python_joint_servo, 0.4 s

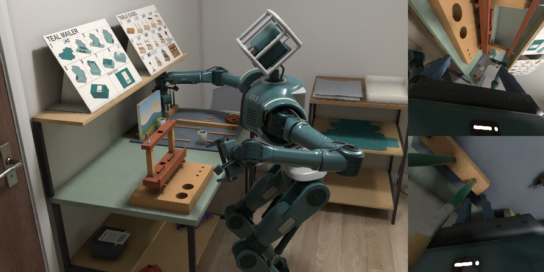R joints 80 67 -77 68 -105 87 146, 505 -563 39, 9 -18 -98, -56 81 -20, 24. L joints 99 119 -90 122 -37 66 -154, 309 357 179, 44 -75 -49, 24 -43 87, 110. Torso joints 279. Base. Camera 445 1655 835, -7 -92 -39, -100 9 -3
right.servo_j([1.393, 1.173, -1.343, 1.187, -1.840, 1.514, 2.547])
right.gripper.move(0.024)
left.servo_j([1.721, 2.073, -1.563, 2.132, -0.651, 1.154, -2.692])
left.gripper.move(0.110)
torso.move(0.279)
base.move(0.000, 0.000, 0.000)

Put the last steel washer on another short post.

right.servo_j([1.406, 1.055, -1.345, 0.955, -1.773, 1.671, 2.590])
left.servo_j([1.722, 2.073, -1.564, 2.132, -0.651, 1.153, -2.693])
